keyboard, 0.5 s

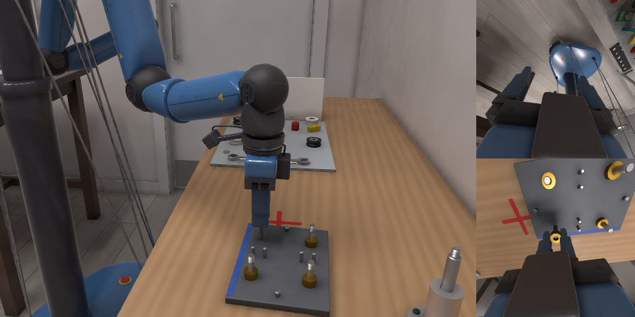R 39 365 619, 0 100 0, -13 0 -99, 20. L -303 340 1426, 0 100 0, 47 0 -89, 94. Base. Camera 427, 0 38 92, 100 0 0

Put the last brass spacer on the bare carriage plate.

R> f14 x20
